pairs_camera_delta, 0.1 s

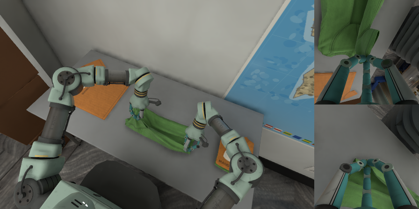R 158 227 832, -25 85 47, -94 -32 8, 2, tips 0 -8 148, 9 5 148, -7 6 147. L -101 63 835, -17 74 65, 42 65 -64, 2, tips 0 8 148, 7 -5 147, -8 -5 148. Base. Camera 888, 3 -53 -85

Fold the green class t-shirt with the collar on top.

R: position x=+6 y=-7 z=+9 rotation rx=-4.0 ry=-1.6 rz=+0.9 grip=+27 thumb thumb_x=+0 thumb_y=+26 thumb_z=-17 index index_x=-31 index_y=-18 index_z=-26 middle middle_x=+29 middle_y=-18 middle_z=-24 | L: position x=+11 y=-15 z=+22 rotation rx=-2.3 ry=-1.0 rz=+0.5 grip=+30 thumb thumb_x=+0 thumb_y=-27 thumb_z=-18 index index_x=-30 index_y=+18 index_z=-25 middle middle_x=+31 middle_y=+18 middle_z=-26 | base forward=+0 left=+0 turn_left=+0.0
